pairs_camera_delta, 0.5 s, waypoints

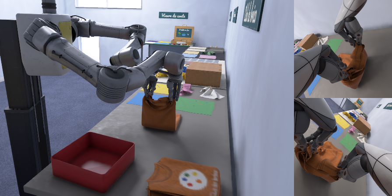R 124 2 1196, -4 95 31, 24 -30 92, 1, tips 17 39 135, 25 54 136, 6 56 136, -11 52 132. L 10 -14 1220, -4 95 31, -82 15 -55, 0, tips 17 -42 135, 26 -55 136, 5 -54 135, -11 -52 131. Base. Camera 586, 3 -94 -33

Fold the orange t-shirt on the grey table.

R: position x=+16 y=-20 z=+47 rotation rx=-0.9 ry=+0.8 rz=+0.3 grip=-1 thumb thumb_x=+5 thumb_y=+35 thumb_z=-16 index index_x=-5 index_y=-20 index_z=-9 middle middle_x=+0 middle_y=-11 middle_z=-6 ring ring_x=+0 ring_y=+1 ring_z=+0 | L: position x=+16 y=-21 z=+50 rotation rx=+0.1 ry=-2.1 rz=+0.1 grip=+1 thumb thumb_x=+4 thumb_y=-33 thumb_z=-16 index index_x=-6 index_y=+20 index_z=-9 middle middle_x=+0 middle_y=+8 middle_z=-5 ring ring_x=+0 ring_y=+0 ring_z=+0 | base forward=+0 left=+0 turn_left=+0.0
